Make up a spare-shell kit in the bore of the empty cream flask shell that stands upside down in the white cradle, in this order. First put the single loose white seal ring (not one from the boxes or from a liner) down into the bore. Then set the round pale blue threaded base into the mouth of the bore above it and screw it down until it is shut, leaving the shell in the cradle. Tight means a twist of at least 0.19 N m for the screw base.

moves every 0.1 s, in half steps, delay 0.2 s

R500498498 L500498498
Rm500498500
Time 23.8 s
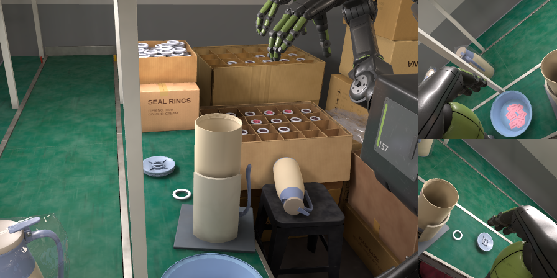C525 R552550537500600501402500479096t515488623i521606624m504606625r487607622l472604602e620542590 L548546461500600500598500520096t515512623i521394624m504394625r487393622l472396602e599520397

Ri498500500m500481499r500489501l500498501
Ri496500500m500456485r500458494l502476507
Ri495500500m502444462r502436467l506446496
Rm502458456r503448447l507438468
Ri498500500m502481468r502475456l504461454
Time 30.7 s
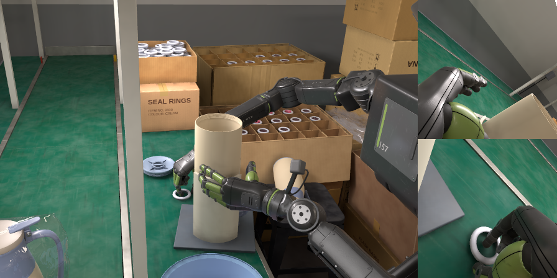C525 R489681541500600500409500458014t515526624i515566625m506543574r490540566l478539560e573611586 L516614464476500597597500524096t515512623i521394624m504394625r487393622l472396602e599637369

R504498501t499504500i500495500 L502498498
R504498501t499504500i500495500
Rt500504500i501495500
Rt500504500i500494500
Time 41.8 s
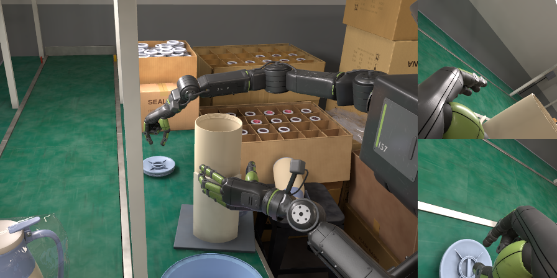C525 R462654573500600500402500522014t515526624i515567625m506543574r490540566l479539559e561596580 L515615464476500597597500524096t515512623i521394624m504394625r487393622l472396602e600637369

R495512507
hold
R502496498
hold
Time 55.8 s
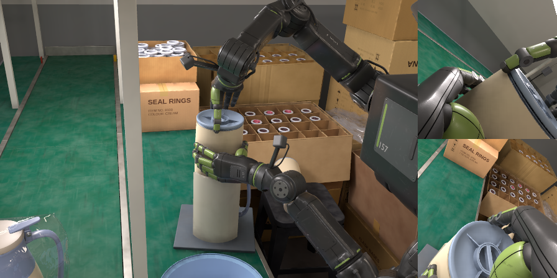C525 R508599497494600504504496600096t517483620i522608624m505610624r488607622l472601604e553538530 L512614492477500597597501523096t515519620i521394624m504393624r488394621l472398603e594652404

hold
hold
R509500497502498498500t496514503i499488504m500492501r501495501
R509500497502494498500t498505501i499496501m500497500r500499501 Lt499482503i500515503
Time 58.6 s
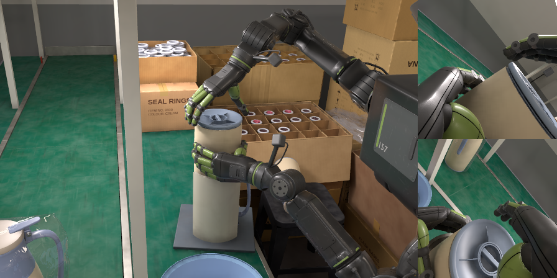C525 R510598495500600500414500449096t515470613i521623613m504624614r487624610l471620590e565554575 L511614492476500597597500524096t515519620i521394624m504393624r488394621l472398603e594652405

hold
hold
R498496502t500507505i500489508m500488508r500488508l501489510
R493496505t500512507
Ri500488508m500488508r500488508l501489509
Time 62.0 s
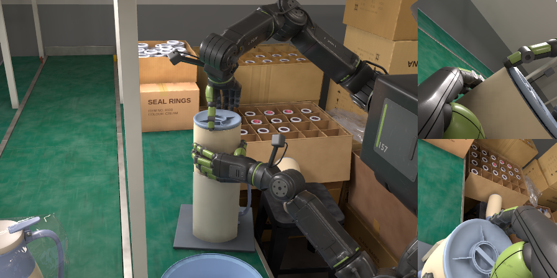C525 R508599498500600499522501598096t514482620i521609623m503609624r487605622l472602603e551541529 L511614492476500597597499524096t516519620i521394624m504393625r488394621l472398603e594652405

R500498500500492500500t501495497i500505497m500505497r500505498l500504497
R500498498500486500500t506488491i500515489m500514490r501519487l499517486
R502498498500478500500t501491494i500512492m501512492r502519487l499516487
R502498498500470500500t499495496i500508494m501508494r501512492e509488509
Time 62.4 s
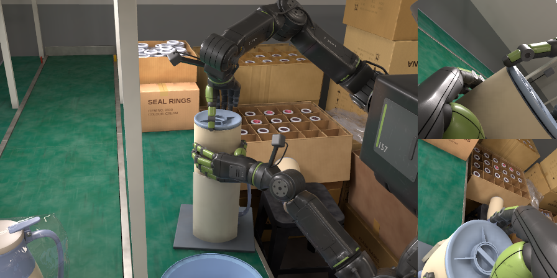C525 R508599498500600500518500598096t514478618i521612621m503612622r486608621l472603603e551541529 L511614492476500597597499524096t516519620i521395624m504393625r488394621l472398603e594652405

R502498498500462500500t498499499i501501499
R502498498500452498500r500499501
R502498498500438498500
R503498496502426498500
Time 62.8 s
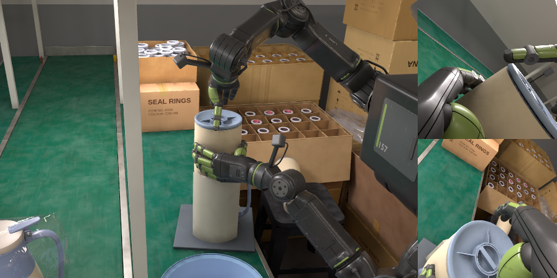C525 R508599498500600500496500600096t515470612i521623613m504624614r487625610l472617592e553539532 L511614492476500597597499524096t515519620i521395624m504393625r488394621l472398603e594652405

R503498496502420500500
R503498496500416500500e520500564
R503500496500414498500
R505498495500414498500
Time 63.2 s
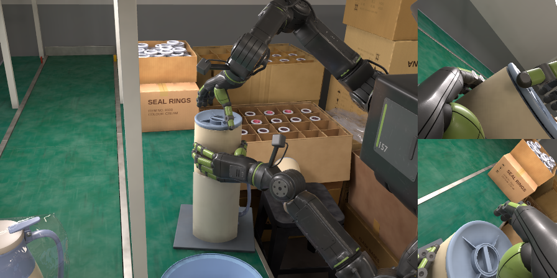C525 R508599497500600500446500584096t515470612i521623613m504624614r488624610l472617592e556538542 L511614492476500597597499524096t515519620i521395624m504393625r488394621l472398603e594652405

R505500495500414498500
R507500497500414498500e522534578
R507500497500414498500
R507498497500414498500
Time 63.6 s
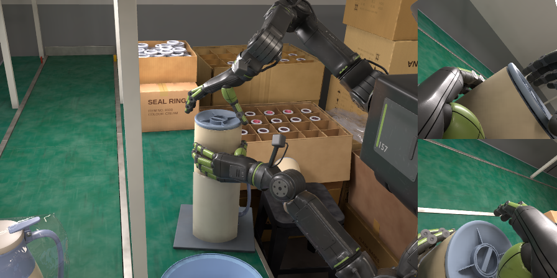C525 R508598496500600500406500534096t515470612i521623613m504624614r488624610l472618592e560541558 L511614492476500597597499524096t515519620i521395624m504393625r488394621l472398603e594652405

R506500499500422498500
R506500499500430498500e512536540
R504498499500444500500
R502498498500462500500
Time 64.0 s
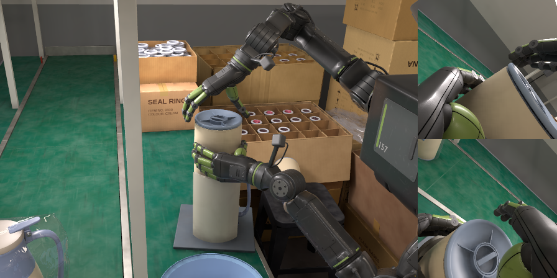C525 R509599496500600500404500472096t515470612i521623613m504624614r488624610l472618592e564551572 L511614492476500597597499524096t515519620i521395624m504393625r488394621l472398603e594652405

R504498499500480500500
hold
hold
hold
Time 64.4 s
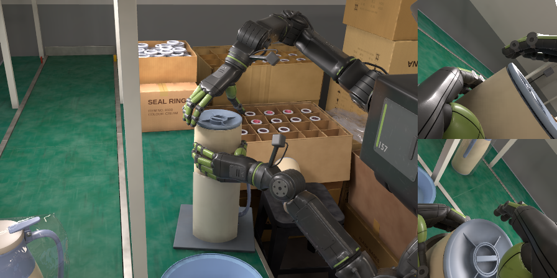C525 R509599496500600500417500444096t515470612i521623613m504624614r488624610l471618591e565555576 L511614492476500597597500524096t515519620i521395624m504393625r488394621l472398603e594652405

R502500498t500506504i500488508m500489508r500487509l500488510 Lt497485503r499503501
R503500496t500511507
Ri500488508m500488508r500487508l500489509
Rt500505504i500489506m500488506r500489505l501493504
Rt500498499i500501499m500501499r500498501l500501499
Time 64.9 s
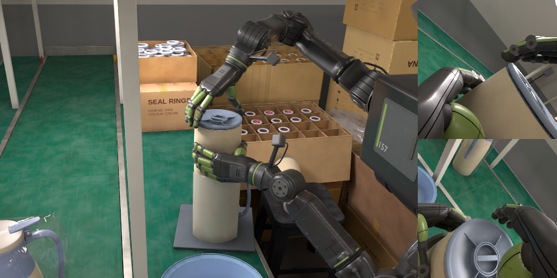C525 R509599496500600500417500444096t515475616i521615619m504616620r488615617l471609599e565555576 L511614492476500597597500524096t515519620i521395624m504393625r488394621l472398603e594652405

R500498498500502500500t500500499i500501499m500503498
R500500498500518500500t500504500i499500499m500502498r500501500l500502499
R500498500500538500500t500510504i499493503m500494503r500495501l500496503
R500496498500558502500t501511504
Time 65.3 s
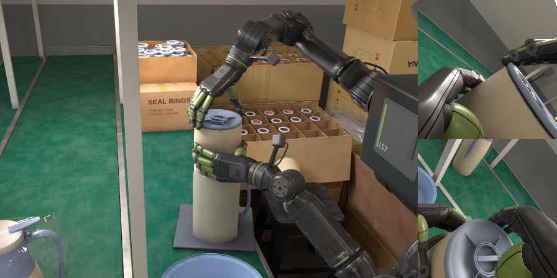C525 R509599496500600500417500445096t515475616i521610621m504612622r488609620l472606601e565555576 L511614492476500597597500524096t515519620i521395624m504393625r488394621l472398603e594652405

R498496498500572502500t501510504i500493503e491454456
R498498500500580502500t500509503i500492503r500497501
R498498502500584502500t500509503i500491503m500496500r500496501
R496498501502584502500t500510503i500490503
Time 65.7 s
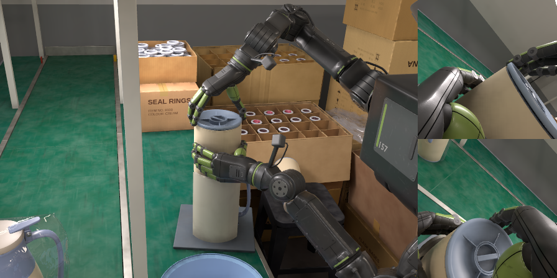C525 R509599496500600500402500481096t515480619i521609622m504609624r487606621l472602603e564549571 L511614492476500597597500524096t516519620i521394624m504393625r488394621l472398603e594652405

R496498501502584502500t499511503m499495501r501496501e483460420
R498498502501584504500t499513503i499489503
R499498504501584504500
R499498504501584504500t499514503i499488503m500494501
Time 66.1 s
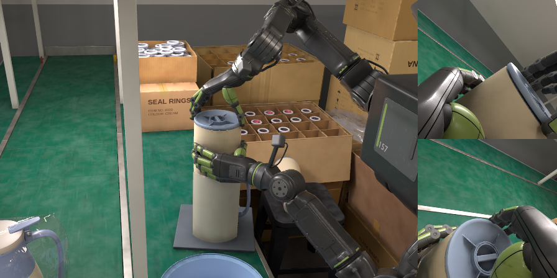C525 R508599496501600499409501541096t515481619i521608623m504609624r487605621l472602604e560540556 L511614492476500597597500524096t516519620i521394624m504393625r488394621l472398603e594652405

R499498506502584502500
R499496504502584502500t499516504i499487504m501493501r501495501e483500432
R501496504502584502500
R503496505502576502500t500517504i499485504m501492501r501494502
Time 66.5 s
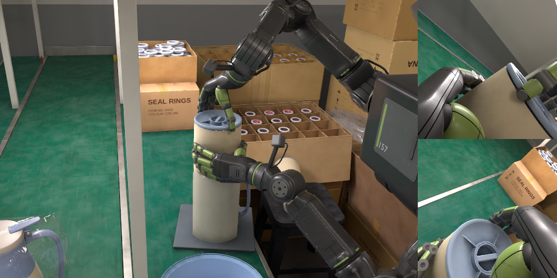C525 R508599496501600499450501587096t514482620i521608623m504609624r487606621l472602604e556538541 L511614492476500597597500524096t515519620i521394624m504393625r488394621l472398603e594652405

R504496503502568502500t500519504m500492501
R504496503502554502500
R504498501502538500500
R502496500502522500500
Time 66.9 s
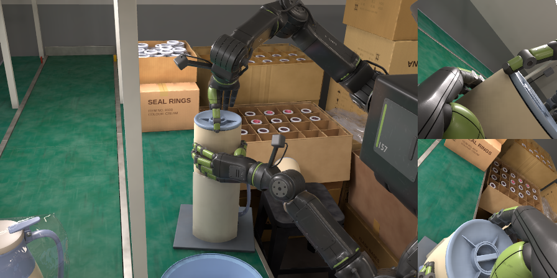C525 R508599497500600499505501600096t514482620i522609623m504609624r487606622l472602604e552540531 L511614492476500597597499524096t516519620i521394624m504393625r487394621l472398603e594652405

R502496500 Lt496485503r501503501
hold
Rt500517503i498484504m500491501r502494502
Rt498514503i498488503m500493501r502495501
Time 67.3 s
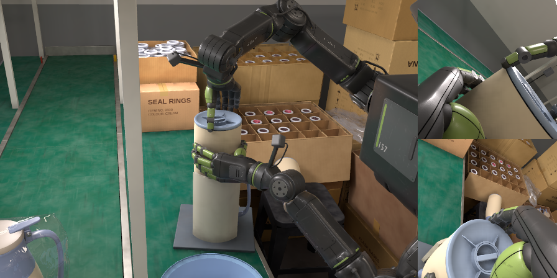C525 R508599498500600500523500597096t514482620i522609623m504610624r487606622l472602604e551541528 L511614492476500597597499524096t516519620i521394624m504393625r488394622l472398603e594652405

R502498500500498500500t500504501i499496501m500498500r501498500
R502498500500496500500t500499499i500501499m500501499r500501499l500501500
Rt500497498i500503498m500503498r500503498l500502499
R502496498502496498500t500495497i500505497m500505497r500505497l500505497
R502496498502492498500t504488492i500514490m500514490r501514491l500516488
